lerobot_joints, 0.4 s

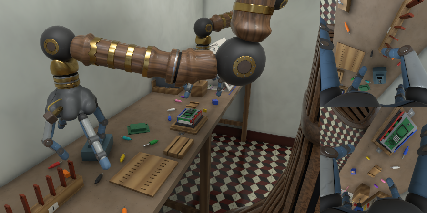R joints 83 48 -133 117 32 -80 62, 403 -232 129, 2 0 -100, 99 -11 2, 145, tips 0 -85 179, 146 0 157, 0 79 179, -146 0 158. L joints 12 3 11 101 0 -103 -134, 523 419 158, 1 0 -100, 36 93 0, 71, tips 0 45 179, 146 0 158, 0 -45 179, -144 0 160. Torso joints 634. Base. Camera 35 820 513, 46 -80 -39, -88 -47 -5
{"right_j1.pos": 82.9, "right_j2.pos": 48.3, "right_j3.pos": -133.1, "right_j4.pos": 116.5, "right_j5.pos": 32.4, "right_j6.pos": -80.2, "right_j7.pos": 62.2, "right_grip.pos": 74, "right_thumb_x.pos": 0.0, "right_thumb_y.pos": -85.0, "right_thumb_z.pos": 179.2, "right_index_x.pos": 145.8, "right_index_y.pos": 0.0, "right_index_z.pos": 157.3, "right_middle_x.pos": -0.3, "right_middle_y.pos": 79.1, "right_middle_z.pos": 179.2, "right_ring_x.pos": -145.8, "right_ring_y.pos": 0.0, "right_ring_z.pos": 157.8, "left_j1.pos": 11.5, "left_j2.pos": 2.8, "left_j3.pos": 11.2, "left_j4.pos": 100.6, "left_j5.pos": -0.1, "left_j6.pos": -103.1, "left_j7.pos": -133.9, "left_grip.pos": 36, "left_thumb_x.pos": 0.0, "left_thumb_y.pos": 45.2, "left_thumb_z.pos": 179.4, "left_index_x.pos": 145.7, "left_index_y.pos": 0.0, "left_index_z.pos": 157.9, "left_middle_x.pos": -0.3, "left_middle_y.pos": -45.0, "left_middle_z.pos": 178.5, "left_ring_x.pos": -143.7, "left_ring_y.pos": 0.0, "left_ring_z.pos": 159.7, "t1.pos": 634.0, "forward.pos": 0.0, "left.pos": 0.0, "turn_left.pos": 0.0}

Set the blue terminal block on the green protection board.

{"right_j1.pos": 86.2, "right_j2.pos": 49.1, "right_j3.pos": -133.9, "right_j4.pos": 116.9, "right_j5.pos": 32.1, "right_j6.pos": -79.5, "right_j7.pos": 64.4, "right_grip.pos": 60, "right_thumb_x.pos": 0.0, "right_thumb_y.pos": -72.6, "right_thumb_z.pos": 179.2, "right_index_x.pos": 146.4, "right_index_y.pos": 0.0, "right_index_z.pos": 157.0, "right_middle_x.pos": -0.3, "right_middle_y.pos": 60.8, "right_middle_z.pos": 179.2, "right_ring_x.pos": -145.2, "right_ring_y.pos": 0.0, "right_ring_z.pos": 157.8, "left_j1.pos": 11.5, "left_j2.pos": 2.8, "left_j3.pos": 11.2, "left_j4.pos": 100.6, "left_j5.pos": -0.1, "left_j6.pos": -103.0, "left_j7.pos": -133.9, "left_grip.pos": 36, "left_thumb_x.pos": 0.0, "left_thumb_y.pos": 45.3, "left_thumb_z.pos": 179.4, "left_index_x.pos": 145.8, "left_index_y.pos": 0.0, "left_index_z.pos": 158.1, "left_middle_x.pos": 0.1, "left_middle_y.pos": -45.5, "left_middle_z.pos": 178.6, "left_ring_x.pos": -146.9, "left_ring_y.pos": 0.0, "left_ring_z.pos": 156.5, "t1.pos": 634.0, "forward.pos": 0.1, "left.pos": -0.1, "turn_left.pos": 0.0}
